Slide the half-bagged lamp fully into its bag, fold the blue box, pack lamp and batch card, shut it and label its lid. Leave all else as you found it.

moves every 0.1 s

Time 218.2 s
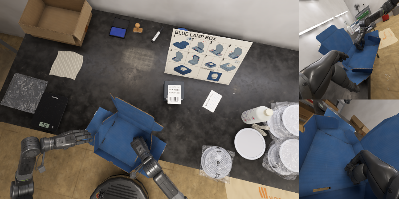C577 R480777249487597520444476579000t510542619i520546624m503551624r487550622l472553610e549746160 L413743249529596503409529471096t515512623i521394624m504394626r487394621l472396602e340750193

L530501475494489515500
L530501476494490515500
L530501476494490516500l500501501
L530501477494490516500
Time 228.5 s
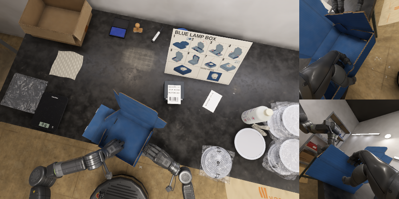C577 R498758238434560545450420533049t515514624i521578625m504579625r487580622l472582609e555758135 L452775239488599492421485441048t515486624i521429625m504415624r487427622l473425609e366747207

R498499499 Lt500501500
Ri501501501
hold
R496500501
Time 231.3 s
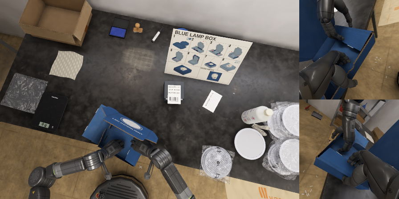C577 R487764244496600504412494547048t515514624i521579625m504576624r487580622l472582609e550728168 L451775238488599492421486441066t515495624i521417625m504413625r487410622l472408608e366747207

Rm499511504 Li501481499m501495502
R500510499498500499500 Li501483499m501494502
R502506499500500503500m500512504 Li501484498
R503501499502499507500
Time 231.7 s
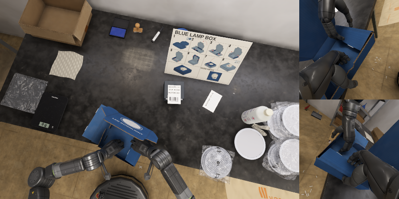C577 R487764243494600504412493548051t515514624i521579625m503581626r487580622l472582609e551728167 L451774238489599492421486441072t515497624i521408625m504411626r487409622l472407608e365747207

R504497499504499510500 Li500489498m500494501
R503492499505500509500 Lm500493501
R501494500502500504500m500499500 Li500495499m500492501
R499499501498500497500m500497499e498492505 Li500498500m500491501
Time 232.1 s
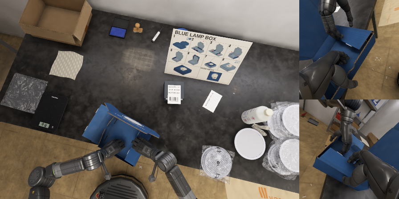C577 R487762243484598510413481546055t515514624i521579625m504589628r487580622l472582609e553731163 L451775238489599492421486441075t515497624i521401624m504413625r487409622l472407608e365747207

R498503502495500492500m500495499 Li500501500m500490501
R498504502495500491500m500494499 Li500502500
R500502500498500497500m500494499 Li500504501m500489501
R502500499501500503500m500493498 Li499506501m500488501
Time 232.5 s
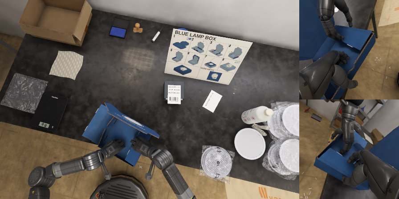C577 R487763243492600505412491547053t515514624i521579625m504586627r487580622l472582609e551728166 L451775238489599492421486441075t515497624i521401624m504413625r487409622l472407608e366747207

R503498498504500507500m500493498 Li499507501
R502498499504500507500m500494498 Li499509501m499487501
R500500500501500502500m500495499 Li499510501
R499502501498500497500 Li500511502m500487501
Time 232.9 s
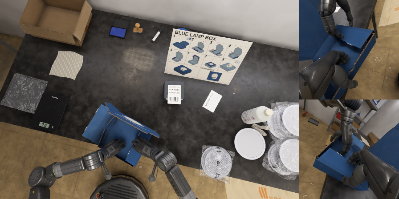C577 R487762243485598509413482546050t515514624i521579625m504579625r487580622l472582609e553730163 L451775238489599492421486441074t515497624i521404624m504411625r487409622l472407608e366747207

R497504501496500493500 Li500511502m500487501
R498505501496500492500 Li500510501
R497505501495500492500 Li500510501m500489501
R498505501496500493500m501499501
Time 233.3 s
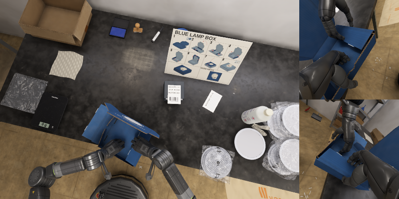C577 R487764243494600504412493547050t515514624i521579625m504578624r487580622l472582609e551728167 L451775239489599493421487440073t515497624i521411626m504407625r487409622l472407608e366747207

R499503501497500495500t500501500m501500501 Li500506500
R500502500 Lm501494501
Li500502500m501496502
Rm500501501 Li500496500m501498502
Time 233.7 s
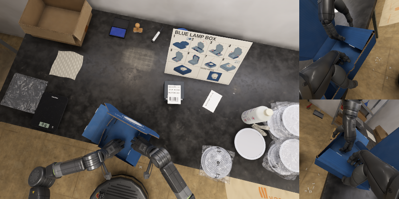C577 R487764244498600501412498547049t515514624i521579625m504578625r487580622l472582609e549727169 L451775239489599493421487440072t515497624i521416626m504403624r487409622l472407608e366747207

Li500494500m500500502
Rm500502501 Li500494499m500501502
R500502499 Li500494499m500502503
R500505500 Li500494499m501504503
R500508500m500502501 Li500498500m501505503
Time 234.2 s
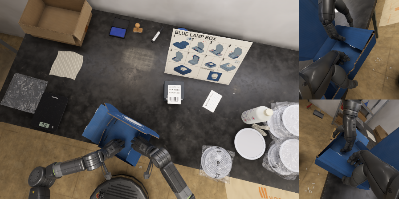C577 R487765244498600501412498547049t515514624i521579625m504578625r487580622l472582609e549727168 L451775239489599493421487440075t515497624i521409625m504404625r487409622l472407608e366747207

R500509500 Lm501505503
R500507500 Li500501501m501506503
Rm499502500 Lm501507502
Li500501500m501507502
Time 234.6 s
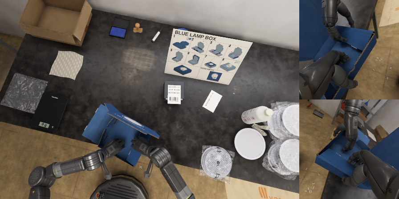C577 R487767244498600501412498547050t515514624i521579625m504579625r487580622l472582609e549728168 L452774239489599493421487440075t515497624i521409626m504405625r487409622l472407608e366747207

Lm501508502
Lm501509502
Rt500503500i500497500m500498501r500497500l500498500 Lm501510502
R499502500499500499500t500505500i500495500m500496500r500495500l500495500
R500503499499500498500i500495500m500495500r500495500 Lm500511501
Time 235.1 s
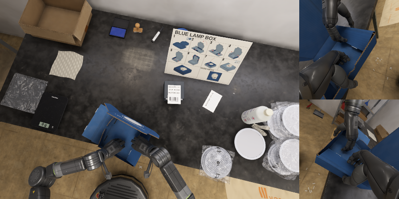C577 R487767244499600501412499547046t515517624i521577626m504579625r487576622l472579609e549728168 L452774239489599493421487440074t515497624i521410625m504406625r487409622l472407608e366747207

R502506499t499500500i500495500m500495500r500495500l500495500
R503509498t500499500m500495500 Lm500512501
R503512498t500505499m500499499r500497500l500497500 Lm501513501
R503512498t501507499m500499499
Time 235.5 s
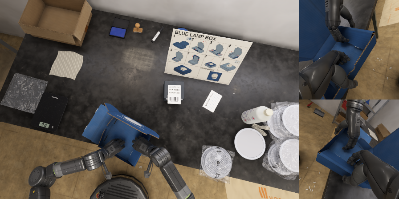C577 R488770243500600501412499547041t515519624i521574626m504576625r487572622l472575609e549729168 L452775239489599493421487441072t515497624i521410625m504409625r487409622l472407608e366747207

R502512498 Lm501512501
R502512498
Rt500502500 Lm500505501
Rt500504500i500496499m500498500r500499500l500499500 Li501502501m500500501
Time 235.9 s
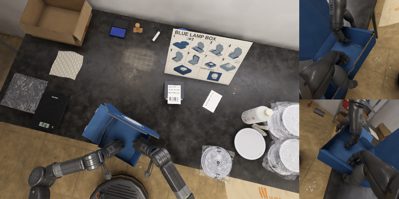C577 R488773243500600500412500547037t516523623i521573625m504576625r487572622l472574609e549731167 L451775239489599492421487441068t515497624i521408625m505419626r487409622l472407608e366747207

Rl500497500 Li501503501
Ri500496499m500497500 Li501504501m500497500
Rt500504500i500496500r500499500l500497500 Lm499496500
Lm499494500
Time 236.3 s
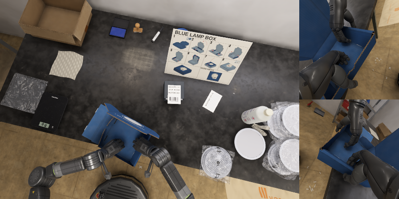C577 R488774243500600500412500547034t516524624i521572625m504574625r487571622l472571609e549731167 L451775239489599492421487441069t515497624i521408625m504418626r487409622l472407608e366747207

Rt500505499i499495500m500498500r500499500 Li501505501m499492500
R502502499t500507499i499494499m500497500r500498500l500498500 Lm500491500
R503502498t500508498i500493499 Li501506501m500491500
R503501498t500509498i500492499m500497500l500498500 Lm500491500
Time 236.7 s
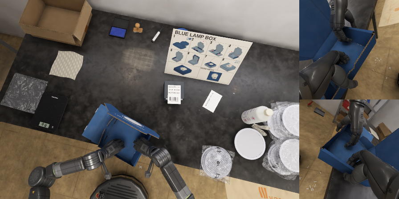C577 R489774243500600500412500547029t515528623i521571625m504572625r487570622l472569609e550731167 L451775239489599492421487440072t515497624i521407625m504413625r487409622l472407608e366747207

R503499498t501509498i500491498m500497499r500498499 Li500507501
R503497498t501508498i499491498m500496499r500497499l500499500 Lm500492500
R503496498t501509498i499490498m500496499l500498500 Li500508501
R503496498t501509498i500490498m500496499
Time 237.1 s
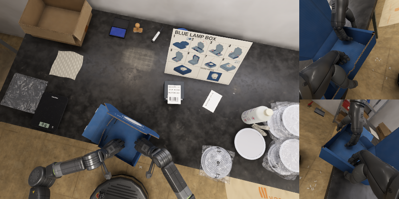C577 R490774242500600500412500547021t516532623i521568625m504569624r487568621l472567609e550731166 L451775239489599492421487441073t515497624i521408625m504409625r487409622l472407608e366747207

R503496498t501509498i500489498m500496500l500498500e503495498
R504496498t501510497i500487497m500495499l500498500 Li500508501
R504496498t500511497i499486497m500494499r501498500
Rt500512496i499484496m500493498l500498500 Li500509501
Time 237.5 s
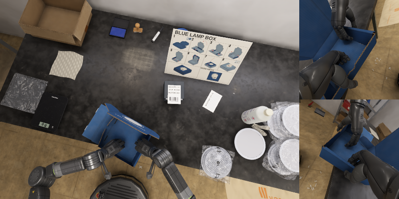C577 R491773241500600500412500547020t516534623i521569626m504569625r488568621l472565609e551730166 L451775239490599492421487441074t515497624i521408625m504408625r487409622l472407608e366747207

Rt500513496i499483495m500492498 Lm499496501
Rt501514495i500482494m501491497r500497499l500498500 Lm499497501
Rt501515494i500482494 Li499509501
Rt501516494i499481494r500497499 Lm499498501
Rt501518493m500491497 Li499510501
Ri499481494 Lm499498502
R503497500502501503500t501519493i499480494 Lm499499502
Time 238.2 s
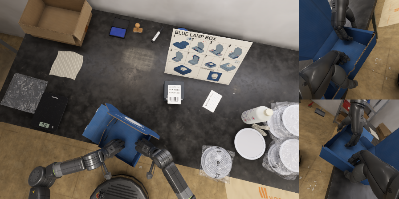C577 R491773241500600500412500547019t516534623i521568626m504568625r488567621l472563609e551730165 L452775239490599492420487441073t515497624i521410626m504408625r487409622l472407608e366747207

R504497500503501505500t501520492i499479493m500490497
R504498500504500507500
R503498500504500507500t501520492r500497499l501499500 Lm499499501
R503498500505501508500 Li500505500
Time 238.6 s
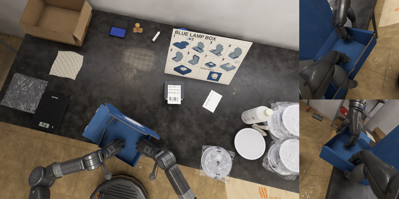C577 R491773241490599505412489546018t516535623i521567626m504568625r488567621l472563610e553732163 L452775239489599493420487441071t515497624i521413626m504408625r487409622l472407608e366747207

R502498500505501507500 Lm499500501
R502498501503501505500 Li500503499
Li500502499
Li500501499m499501501
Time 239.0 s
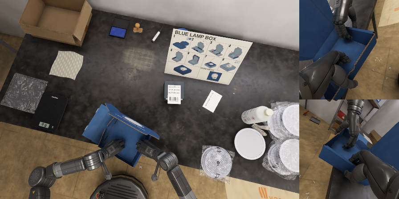C577 R491773241485599508413483546017t516535623i520566626m504567625r487566621l473564610e554735160 L452775239489599493420487441070t515497624i521415625m504408624r487409622l472407608e366747207

Rl500497499 Li501499500
Li501497500m500502502
Li501496500
Li500495500m500503503
R501498501502500502500 Li500495500
R502499501503500505500 Li500495500
R502499500504501507500 Li500496500m499504502
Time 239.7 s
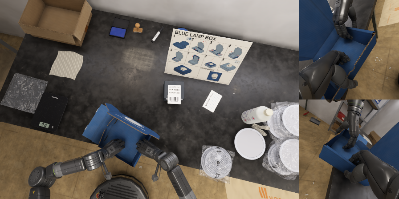C577 R491773241482598509413480545017t516535623i520566626m504566625r488566621l472563609e554736159 L452775239489599493420487441072t515497624i521411625m504408625r487409622l472407608e366747207

R503499500505501508500
R502499500505501508500 Lm499504502
R502499500505501508500
R502499501504501506500t500519493m500491496
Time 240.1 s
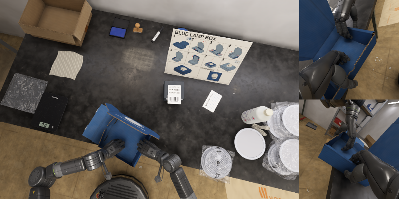C577 R491773241474596513415471544016t516535623i520566626m504566625r488566621l472564609e556739156 L452775239489599493420487441073t515497624i521410625m504408625r487409622l472407608e366747207

R502499501502501504500 Lm500505502
hold
hold
R500497502499502496500t499514495i500486496m501493497r500498500l500497499
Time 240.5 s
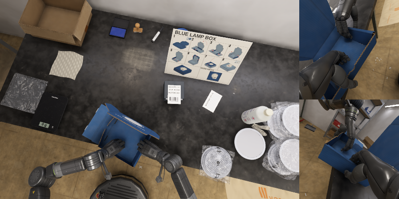C577 R491773241470594515416467544016t516535623i520566626m504566625r487566621l472565609e556740155 L452775239489599493420487441073t515497624i521409625m504408625r487409622l472407608e366747207

R498496504496502492500t500505499i500495499m500498499r500499500l500499500 Lm499506502
R498495505495502489500t500499500i500501500m500501500r500501500l500501500
R498496506495502489500t500499500i500502500m500502500r500502500l500502500
R497497506495501489500t499499499i500503500m500503500r500503500l500503500e494483517 Lm500506502
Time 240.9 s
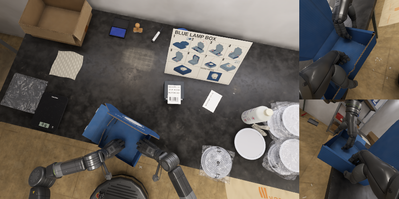C577 R491772242483598509414481547021t517532623i521568626m504568625r487567621l472565609e554735160 L452775239489599493420487441073t515497624i521409625m504409625r487409622l472407608e366747207

R498499506494501488500l500503500
R498501506493501488500 Lm500506502
R499502505493501488500
R498503505493500488500i499499499r500499500 Lm500507502
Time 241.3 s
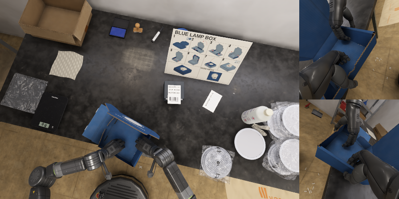C577 R491773244498600501413498548026t517529623i521570626m504570625r487569621l472568609e550730167 L452775239489599493420487441073t515497624i521409625m504409625r487409622l472407608e366747207

R499504505494500489500t499503499r500498500
R499503503496500493500t499504499 Li500500501
Rt498500501i501497500r500497501l500498500
R500500500500500499500t499503500i501495500m500498500r500501500
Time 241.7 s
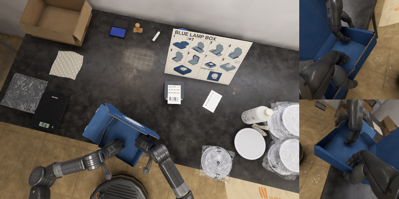C577 R491774245509599495413510548026t517529623i520570625m504570625r487567621l472568609e547727171 L452774239489599493420487441073t515497624i521409626m504409626r487409622l472407608e366747207

Rt499508499i501493499r500499500
R499500500t500508498i500495499
Rt500505499m500498499l500498500 Li500501499
Rt500503500i500497500m500498500
Rt500501500i500498500m500499500 Lt500499500i500498499m500506501
